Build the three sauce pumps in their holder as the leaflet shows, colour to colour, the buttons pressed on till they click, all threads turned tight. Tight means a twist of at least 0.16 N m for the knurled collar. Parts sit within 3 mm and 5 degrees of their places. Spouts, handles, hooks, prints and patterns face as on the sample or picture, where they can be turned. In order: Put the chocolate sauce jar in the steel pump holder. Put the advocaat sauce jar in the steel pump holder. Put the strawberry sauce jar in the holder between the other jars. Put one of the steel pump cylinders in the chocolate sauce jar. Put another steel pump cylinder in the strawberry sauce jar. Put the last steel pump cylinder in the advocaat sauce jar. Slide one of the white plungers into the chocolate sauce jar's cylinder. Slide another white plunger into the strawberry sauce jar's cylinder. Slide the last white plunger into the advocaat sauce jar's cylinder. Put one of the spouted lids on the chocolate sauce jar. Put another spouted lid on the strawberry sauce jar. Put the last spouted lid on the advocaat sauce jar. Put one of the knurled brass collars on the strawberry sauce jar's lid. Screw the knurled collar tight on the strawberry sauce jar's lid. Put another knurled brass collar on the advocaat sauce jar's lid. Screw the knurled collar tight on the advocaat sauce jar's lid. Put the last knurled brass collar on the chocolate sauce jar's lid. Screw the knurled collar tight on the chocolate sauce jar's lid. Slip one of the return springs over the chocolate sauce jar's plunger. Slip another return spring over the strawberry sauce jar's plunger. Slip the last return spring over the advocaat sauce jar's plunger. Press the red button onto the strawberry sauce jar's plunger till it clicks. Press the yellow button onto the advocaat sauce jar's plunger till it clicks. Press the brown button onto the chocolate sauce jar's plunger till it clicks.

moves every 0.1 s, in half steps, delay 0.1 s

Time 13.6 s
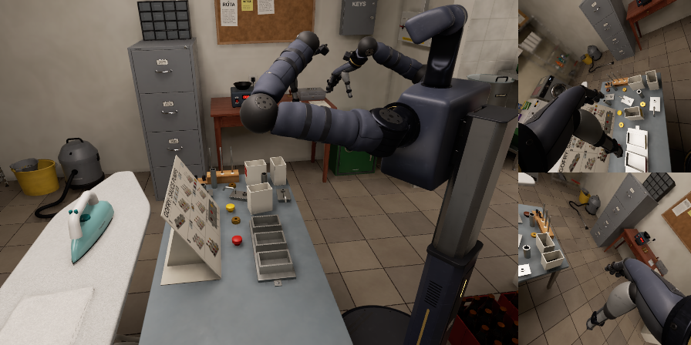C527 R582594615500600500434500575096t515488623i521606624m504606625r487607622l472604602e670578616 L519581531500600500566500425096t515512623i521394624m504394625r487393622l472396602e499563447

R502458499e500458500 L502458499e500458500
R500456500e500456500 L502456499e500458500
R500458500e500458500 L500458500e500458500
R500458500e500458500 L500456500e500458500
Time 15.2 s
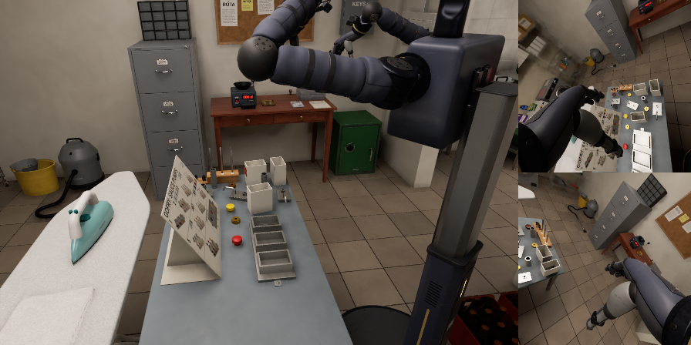C527 R582565615500600500434500575096t515488623i521606624m504606625r487607622l472604602e671548616 L519552531500600500566500425096t515512623i521394624m504394625r487393622l472396602e499533446

hold
B500500501
B502500506
B504500516
B506500527
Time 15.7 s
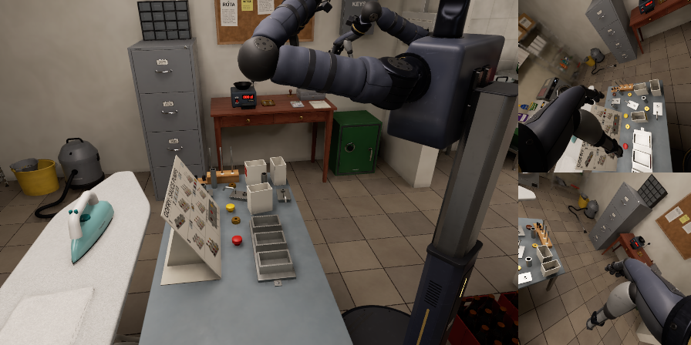C527 R581565615500600500433500575096t515488623i521606624m504606625r487607622l472604602e670548617 L519551530500600500566500425096t515512623i521394624m504394625r487393622l472396602e499533446

R494500499 B508500536
L495500497 B511500545
R496500498 B513501553
L497500497 B515501561
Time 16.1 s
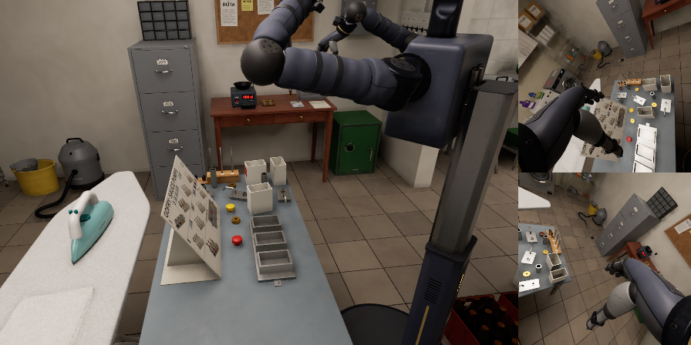C527 R563565611500600500425500566096t515488623i521606624m504606625r487607622l472604602e653548622 L511551519500600500575500434096t515512623i521394624m504394625r487393622l472396602e501533435

B516501566
R497500497 B517501571
B518501575
B519501578
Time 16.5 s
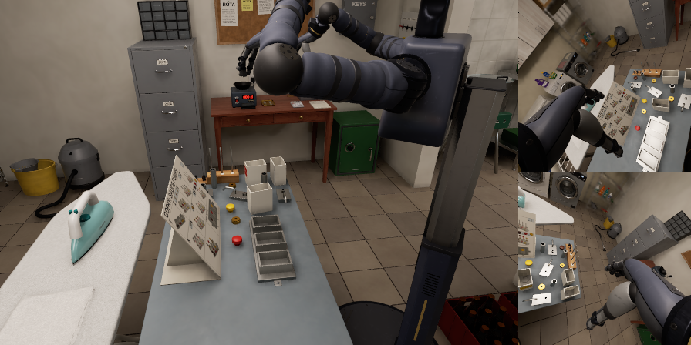C527 R533565598500600500413500549096t515488623i521606624m504606625r487607622l472604602e620548629 L501551499500600500587500450096t515512623i521394624m504394625r487393622l472396602e509533414

R499498498 B519502580
B519502581
B519502579
B519502576
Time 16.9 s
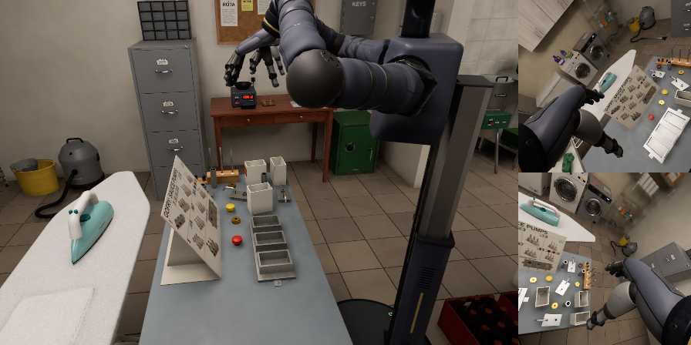C527 R501565576500600500404500527096t515488623i521606624m504606625r487607622l472604602e579548627 L495551472500600500596500473096t515512623i521394624m504394625r487393622l472396602e523533392

B518501573
B517501568
B515501563
B513501558
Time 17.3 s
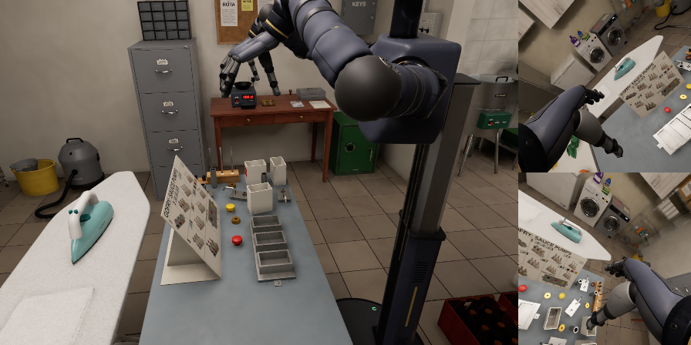C527 R479565551500600500400500505096t515488623i521606624m504606625r487607622l472604602e543548617 L495551447500600500600500494096t515512623i521394624m504394625r487393622l472396602e540533375

B512501550
R504498502 B510501541
B508501531
B505501521
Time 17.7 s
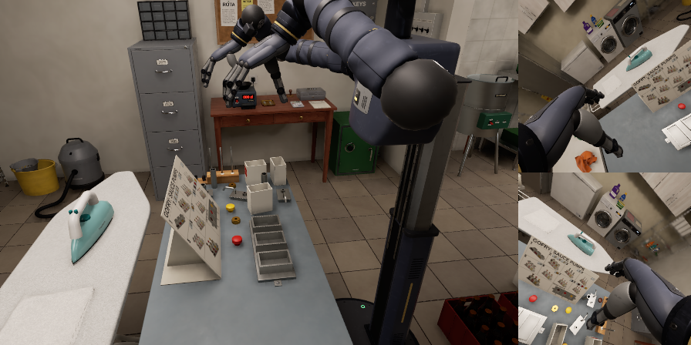C527 R468565531500600500400500491096t515488623i521606624m504606625r487607622l472604602e520548605 L498552431500600500600500509096t515512623i521394624m504394625r487393622l472396602e555533366

R502500506 L501498504 B503501512
L499498506
L501498504
hold
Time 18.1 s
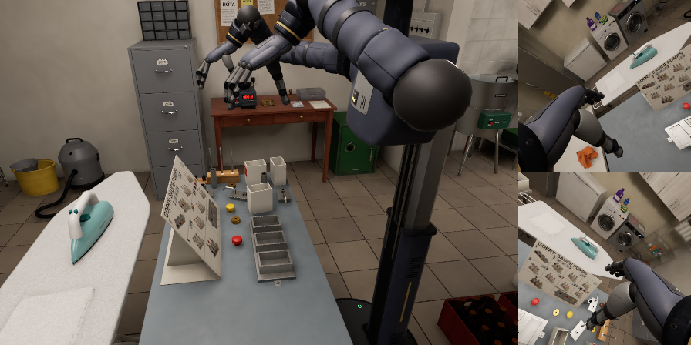C527 R465565528500600500401500488096t515488623i521606624m504606625r487607622l472604602e514548602 L499551428500600500599500512096t515512623i521394624m504394625r487393622l472396602e558533364

hold
R500500500
hold
hold
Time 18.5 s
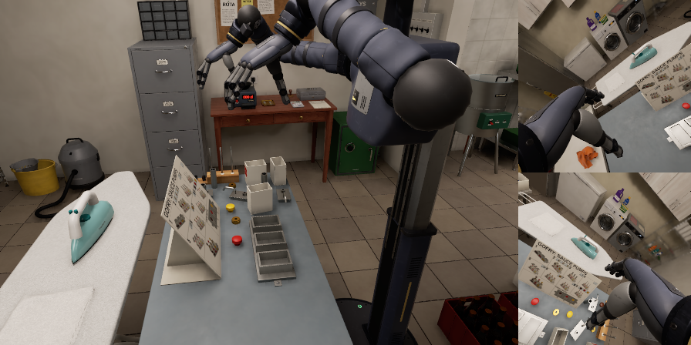C527 R466565528500600500401500488096t515488623i521606624m504606625r487607622l472604602e514548602 L499551428500600500599500512096t515512623i521394624m504394625r487393622l472396602e558533364

L501500502
hold
hold
R503514510 B500500500
R505530522500498500500
